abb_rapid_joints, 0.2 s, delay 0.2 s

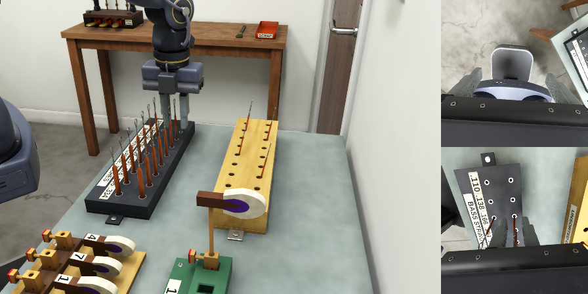R joints 28 18 14 109 -30 52 143, 399 -339 69, 0 0 -100, 65 -76 0, 24. L joints -42 24 2 83 -15 88 46, 377 -5 286, 0 0 -100, 0 -100 0, 110. Torso joints 468. Camera 23 -953 417, 54 68 -50, 78 -63 0
T_ROB_R: MoveAbsJ [27.6,17.7,13.9,109.4,-30.2,52.1,143.3], vmax, fine, tool0;
T_ROB_R: g_MoveTo 24.3;
T_ROB_L: MoveAbsJ [-42.4,23.8,1.6,82.6,-15.0,88.0,46.3], vmax, fine, tool0;
T_ROB_L: g_MoveTo 110.0;
Set_torso [467.5];

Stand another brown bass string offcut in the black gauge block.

T_ROB_R: MoveAbsJ [27.1,15.3,14.5,108.1,-28.4,55.6,141.9], vmax, fine, tool0;
